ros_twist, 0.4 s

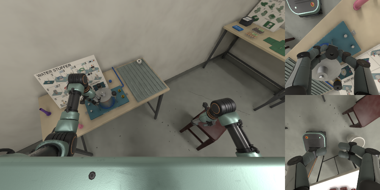R 350 -347 970, 1 0 -100, 7 -100 0, 26, tips 0 -22 130, 12 21 131, -12 21 131. L 513 336 953, 0 0 -100, 19 98 0, 24, tips 0 22 145, 12 -19 147, -12 -20 146. Base. Head 0 57. Camera 122 -1 1654, 54 0 -84, 0 -100 0

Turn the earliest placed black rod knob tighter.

right_twist: {linear: {x: 0.000, y: 0.000, z: 0.000}, angular: {x: 0.00, y: 0.00, z: 0.00}}
right_gripper: {position: 0.026}
right_thumb: {thumb_x: 0.000, thumb_y: 0.000, thumb_z: 0.000}
right_index: {index_x: 0.000, index_y: 0.000, index_z: 0.000}
right_middle: {middle_x: 0.000, middle_y: 0.000, middle_z: 0.000}
left_twist: {linear: {x: 0.000, y: 0.000, z: 0.001}, angular: {x: 0.02, y: 0.01, z: -0.36}}
left_gripper: {position: 0.009}
left_thumb: {thumb_x: 0.000, thumb_y: 0.000, thumb_z: 0.000}
left_index: {index_x: 0.000, index_y: 0.004, index_z: -0.003}
left_middle: {middle_x: 0.000, middle_y: 0.000, middle_z: 0.000}
cmd_vel: {linear: {x: 0.000, y: 0.000}, angular: {z: 0.000}}
head: {pan: 0.00, tilt: 0.00}
